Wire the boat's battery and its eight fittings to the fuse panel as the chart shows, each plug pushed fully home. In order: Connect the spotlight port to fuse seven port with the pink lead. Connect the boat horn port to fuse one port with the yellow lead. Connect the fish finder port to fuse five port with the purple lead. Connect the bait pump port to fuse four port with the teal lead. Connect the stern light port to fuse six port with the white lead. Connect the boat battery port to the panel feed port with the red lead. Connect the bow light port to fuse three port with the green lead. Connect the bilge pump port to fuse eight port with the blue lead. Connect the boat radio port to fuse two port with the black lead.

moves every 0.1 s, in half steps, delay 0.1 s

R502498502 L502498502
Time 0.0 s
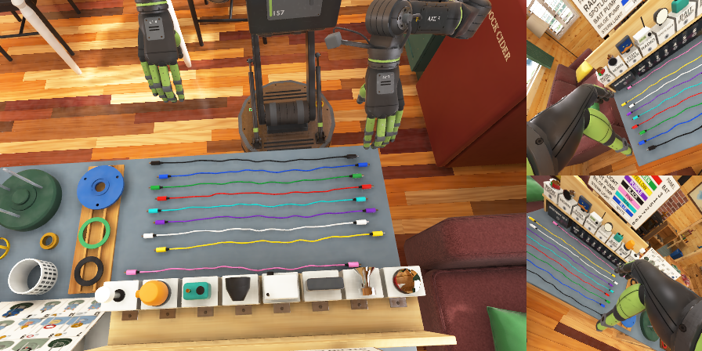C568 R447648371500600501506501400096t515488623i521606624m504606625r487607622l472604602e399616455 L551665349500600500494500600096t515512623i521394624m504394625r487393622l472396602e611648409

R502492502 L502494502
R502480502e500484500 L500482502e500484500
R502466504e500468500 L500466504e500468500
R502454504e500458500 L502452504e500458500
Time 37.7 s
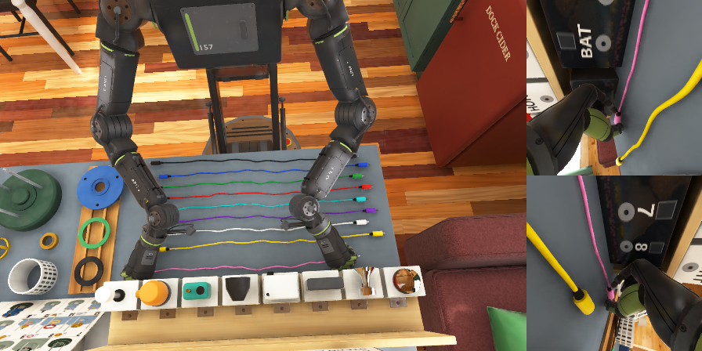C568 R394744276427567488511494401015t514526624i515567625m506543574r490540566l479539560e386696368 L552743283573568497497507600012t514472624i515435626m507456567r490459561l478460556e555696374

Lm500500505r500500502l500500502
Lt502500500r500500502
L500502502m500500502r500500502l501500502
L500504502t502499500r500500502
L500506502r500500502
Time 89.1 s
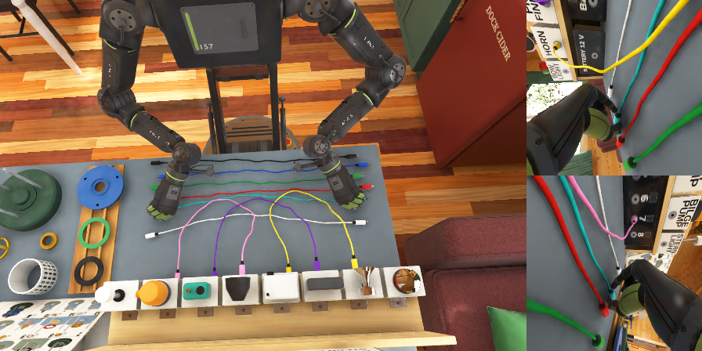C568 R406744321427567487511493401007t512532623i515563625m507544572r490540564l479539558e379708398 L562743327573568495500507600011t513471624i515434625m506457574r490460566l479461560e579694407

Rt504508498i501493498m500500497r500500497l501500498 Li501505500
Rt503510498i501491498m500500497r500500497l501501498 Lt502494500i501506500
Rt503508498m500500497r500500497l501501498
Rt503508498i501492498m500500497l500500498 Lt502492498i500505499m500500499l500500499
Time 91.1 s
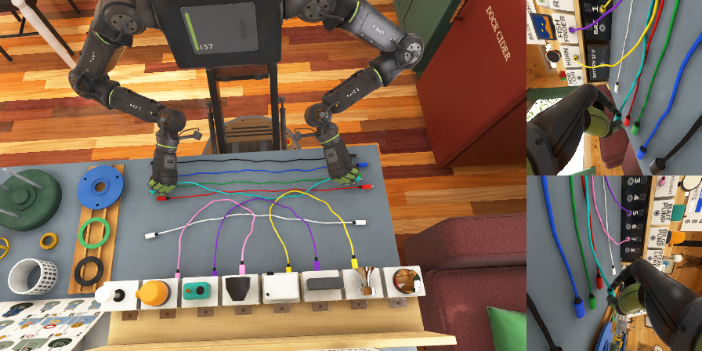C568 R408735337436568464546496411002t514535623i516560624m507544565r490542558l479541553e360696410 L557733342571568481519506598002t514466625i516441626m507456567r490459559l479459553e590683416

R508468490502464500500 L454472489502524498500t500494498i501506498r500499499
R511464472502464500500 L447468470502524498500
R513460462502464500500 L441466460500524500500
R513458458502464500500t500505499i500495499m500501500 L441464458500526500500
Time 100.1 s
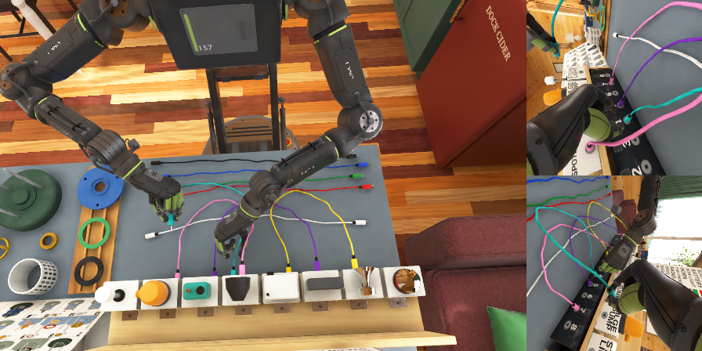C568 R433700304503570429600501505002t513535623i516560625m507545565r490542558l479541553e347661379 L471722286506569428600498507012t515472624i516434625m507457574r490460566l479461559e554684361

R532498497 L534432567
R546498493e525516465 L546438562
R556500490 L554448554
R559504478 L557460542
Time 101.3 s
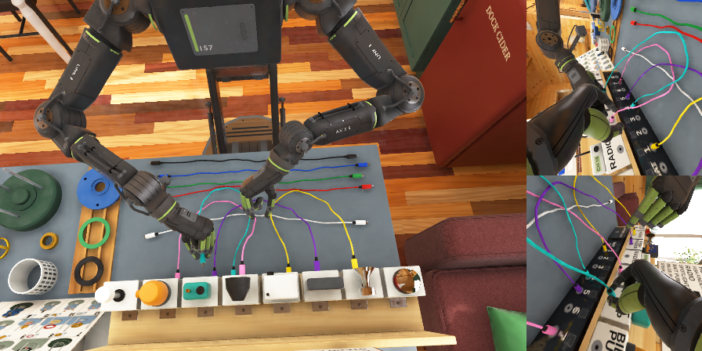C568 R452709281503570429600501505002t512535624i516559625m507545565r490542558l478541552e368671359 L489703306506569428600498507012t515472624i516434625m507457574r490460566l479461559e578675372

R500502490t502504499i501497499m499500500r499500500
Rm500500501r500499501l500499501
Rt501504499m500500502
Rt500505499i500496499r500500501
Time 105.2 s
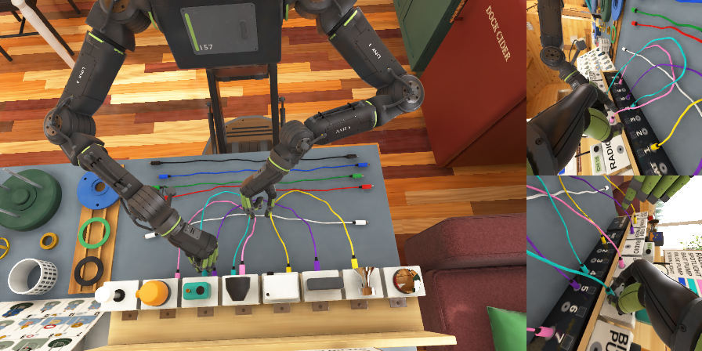C568 R454710274497575434600501497000t514537624i516557625m507545563r490543556l478542551e375670353 L489703306506569428600499507012t515472624i516434625m507457574r490460566l479461559e577675372

R494496490
R494496490
hold
hold
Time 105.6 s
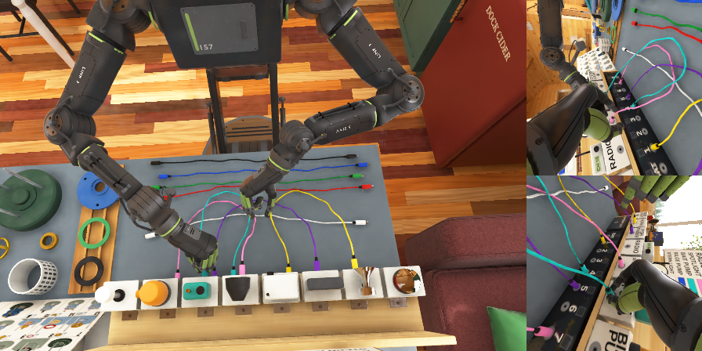C568 R454710273497575434600501497000t515537624i516557625m507545563r490543556l478542551e375670353 L489703306506569428600499507012t515472624i516434625m507457574r490460566l479461559e577675372

hold
R496498496t502526489
R498498498
R500500500
R500502504t504518492i503483492
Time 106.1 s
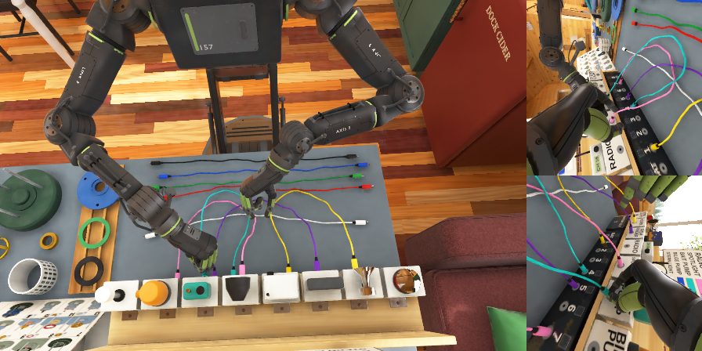C568 R454709273497575433600501497000t514543622i517552623m507545562r490543556l478542551e375670353 L489703306506569428600499507012t515472624i516434625m507457574r490460566l479461559e577675372

Rt503510496i502490496m500500502r500499502l500499501
Rt502496500i499503500m500498507r500496504l500499503
Rt501486502i498512502m500496509r500498508l501497506
Rt501486502i498513502m499499505r500499507l501498507
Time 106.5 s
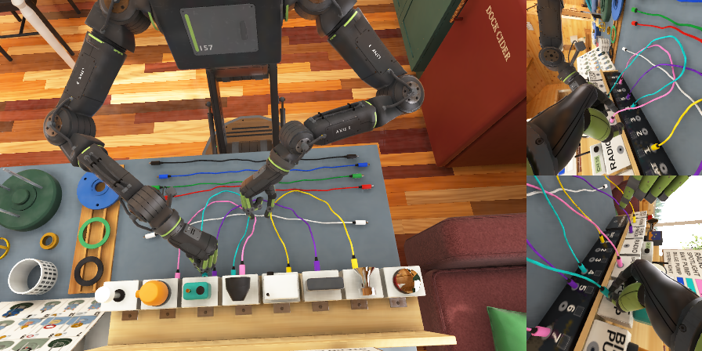C568 R454709273497574433600501497000t514542622i517553623m507545565r490541558l478541552e375670353 L489703306506569428600499507012t515472624i516434625m507457574r490460566l479461559e578675372

Rt501487503m499500502
R500498504t500494501m500500502r500500502
Rt500498500m500500502r500500501
Rm500500502r500500501
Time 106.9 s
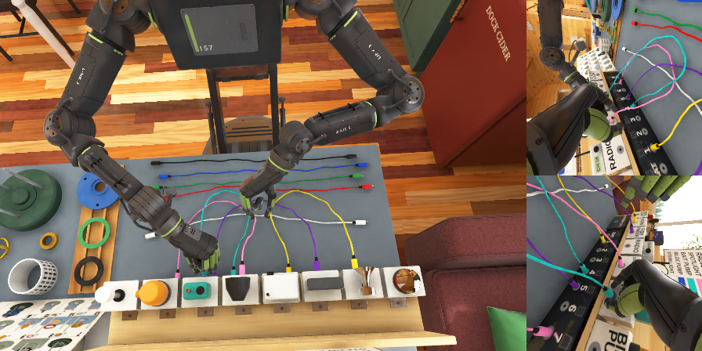C568 R454710273497575434600501497012t515527625i515565625m506543571r490540565l479539559e375670353 L489703306506569428600499507012t515472624i516434625m507457574r490460566l479461559e578675372

Rt500501500m500501502
hold
hold
R500502504494496500500
R500506504490492500500
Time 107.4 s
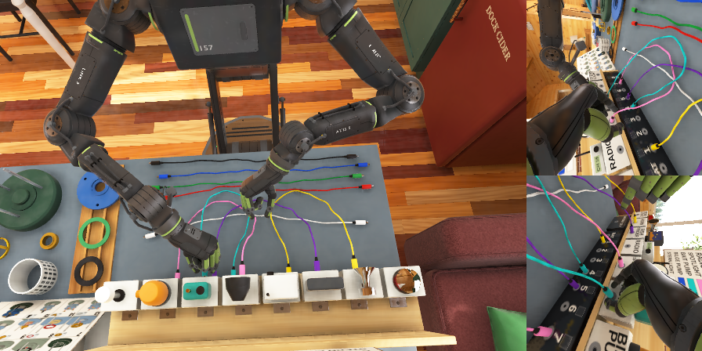C568 R454710273497574433600501497012t515528624i515566625m506543574r490540566l479539559e375670353 L489703306506569428600499507012t515472624i516434625m507457574r490460566l479461559e578675373

R500508506488490500500
R500506504488492500500
R498502504
R498498502498498500500
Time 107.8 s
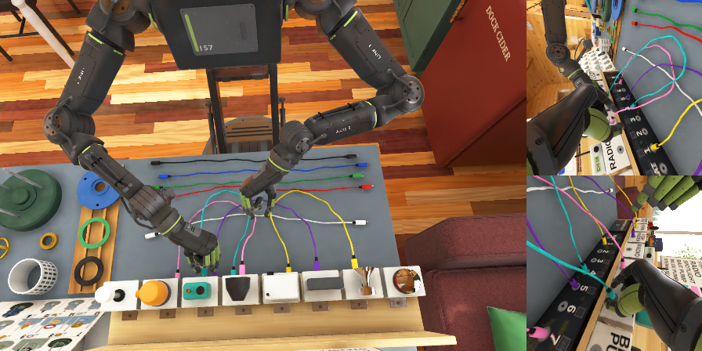C568 R454712274502568427600501503012t515528624i515566625m506544574r490540566l479539559e373672355 L489703306506569428600499507012t515472624i516434625m507457574r490460566l479461559e578675373

R500498502
hold
Rt500505500i500496500
hold
Ri500496500
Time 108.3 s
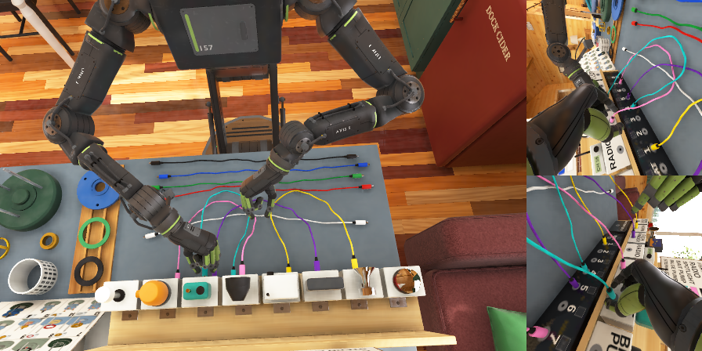C568 R454712274502568427600501504010t515529624i515565625m506544574r490540566l479539559e373672355 L489703306506569428600499507012t515472624i516434625m507457574r490460566l479461559e578675373

Rt499504500i500496500
Rt499499500i500496500
Rt500499500i501495500
Ri501495500
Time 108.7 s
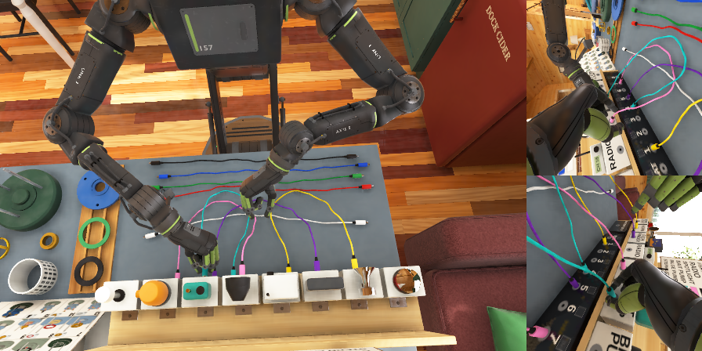C568 R454712274502568427600501504004t515533625i516560625m506544574r490540566l479539559e373672355 L489703306506569428600499507012t515472624i516434625m507457574r490460566l479461559e578675372

Rt500505499i500497499
Rt501511497i501492497m500500498r500500498l500501499
Rt501517495i502488495m500500497r500500497l501500497
Ri503486494m500500497
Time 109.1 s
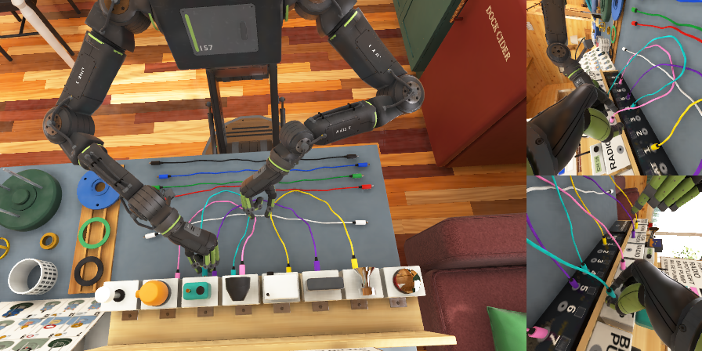C568 R454712274502568427600501504003t515533624i516558625m506544574r490540566l479539559e373672355 L489703306506569428600499507012t515472624i516434625m507457574r490460566l479461559e578675373

Rt501516495i502485494m500500497r500500497l501501497
Rm500500497r500500497l501500497
Ri502486495m500500497l500500498
Rt502516495m500500497r500500497l500500498
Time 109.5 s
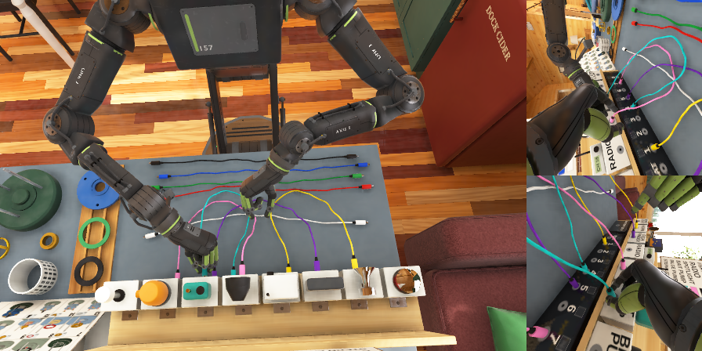C568 R454712274502568427600501504002t515534624i516557625m507544570r490540562l479540555e373672355 L489703306506569428600499507012t515472624i516434625m507457574r490460566l479461559e578675372

Rt502519493i503483493m500500497l500501498
R500496502t503528488i505474487m500500497r500501497
R500494500t504530487i506472486m500500497l500501498
R500492500i506471485m500500497
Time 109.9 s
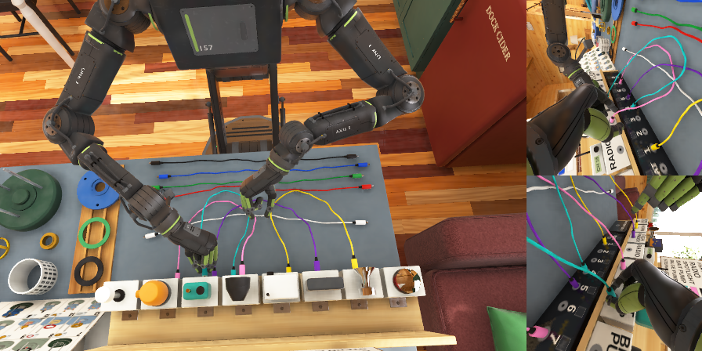C568 R454712274502568427600501504001t515534624i516557625m507544566r490540559l479540553e373672355 L489703306506569428600499507012t515472624i516434625m507457574r490460566l479461559e578675372

R500492498m500501498r500501499l500501499
R500492496
R498494494
R498494490r499501499
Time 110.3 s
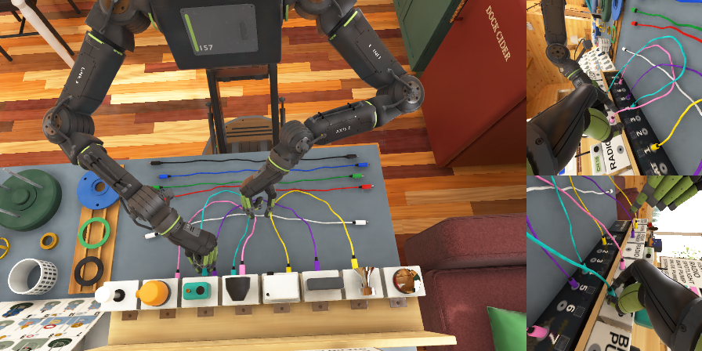C568 R454711273502569427600501504001t516535624i516557625m507545563r490542557l479541551e373672355 L489703306506569428600499507012t515472624i516434625m507457574r490460566l479461559e578675373

R496494488
R494492486
R495492484
R495494484
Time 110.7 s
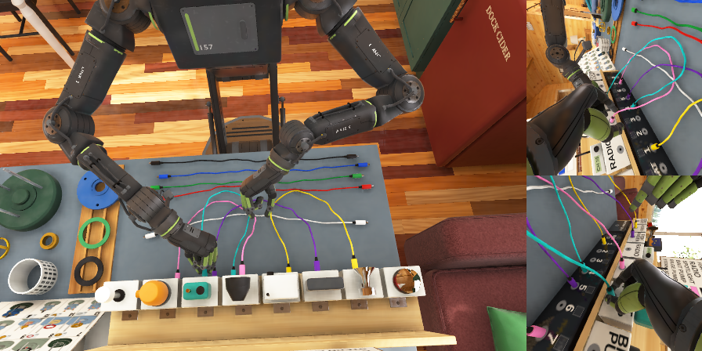C568 R454711273502569428600501504001t517535624i516557625m507545563r490542556l478541551e374671354 L489703306506569428600499507012t515472624i516434625m507457574r490460566l479461559e578675372

R493494482t500529487r500501499
hold
hold
hold
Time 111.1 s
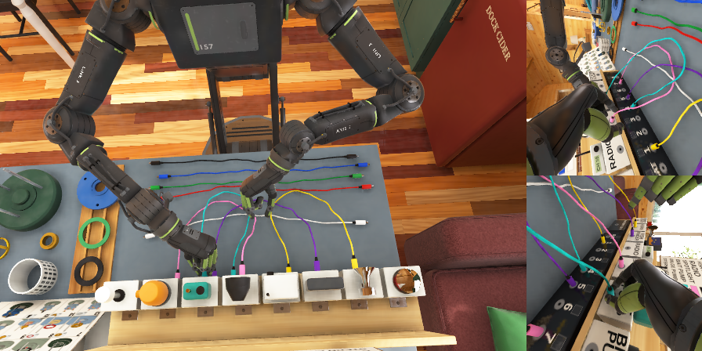C568 R454711271503569428600501504001t518535624i516557625m507545563r490543556l478541551e374671354 L489703306506569428600499507012t515472624i516434625m507457574r490460566l479461559e577675372

hold
Rt498529487
hold
hold
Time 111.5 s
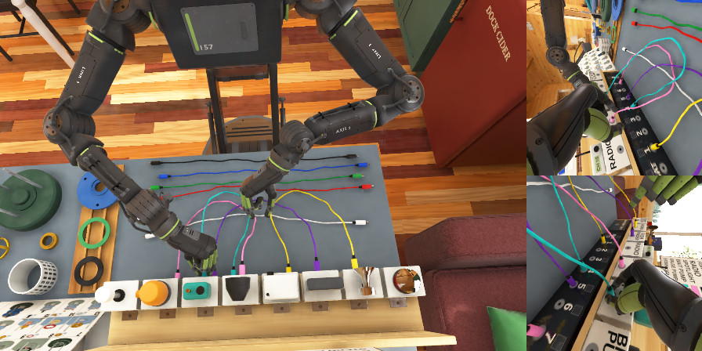C568 R454711271503569428600501504001t518535624i516557625m507545563r490543556l478541551e374671354 L489703306506569428600499507012t515472624i516434625m507457574r490460566l479461559e577675372

R496496494
R498496498
R500498498
R500498500t499522491i504478490
